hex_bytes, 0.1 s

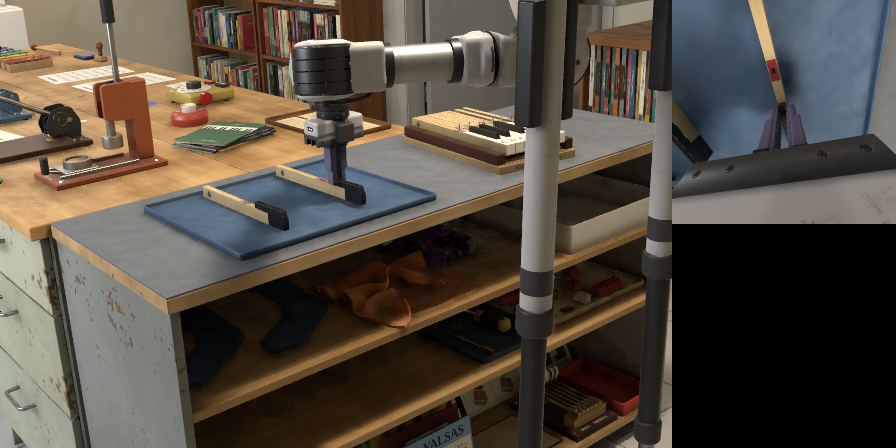R -27 524 1729, 0 100 0, 79 0 61, 10. Camera 573, -2 34 94, 100 5 0

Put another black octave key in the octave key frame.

802821724800800800FFE
